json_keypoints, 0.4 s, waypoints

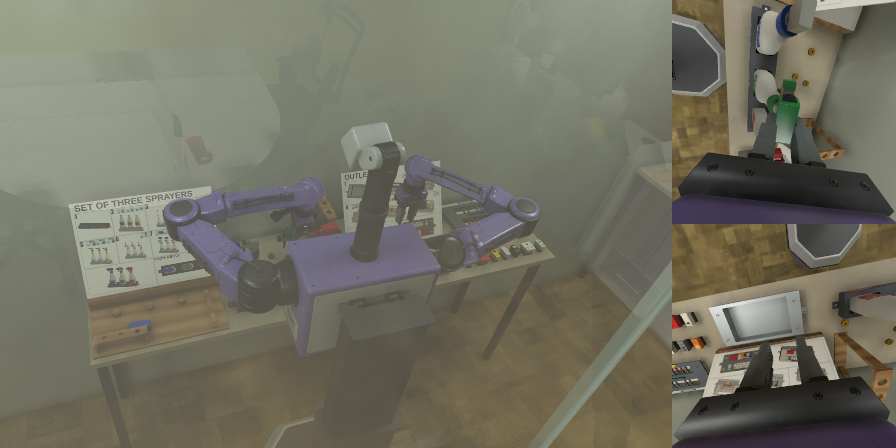R 405 -337 274, 1 0 -100, -4 100 0, 34. L 400 48 299, 32 1 -95, 95 1 32, 24. Base. Camera -717 455 1361, 68 -33 -65, -34 -93 12
{"right": {"points": [404.6, -336.8, 394.0, 406.4, -363.6, 274.0, 404.3, -309.7, 274.0]}, "left": {"points": [361.0, 46.7, 412.2, 420.5, 48.0, 305.7, 379.3, 47.5, 291.6]}, "base": [0.0, 0.0, 0.000]}

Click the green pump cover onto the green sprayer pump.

{"right": {"points": [404.7, -336.6, 394.0, 406.5, -363.4, 274.0, 404.4, -309.5, 274.1]}, "left": {"points": [373.0, 48.7, 408.3, 418.4, 49.3, 296.7, 399.4, 49.0, 290.8]}}
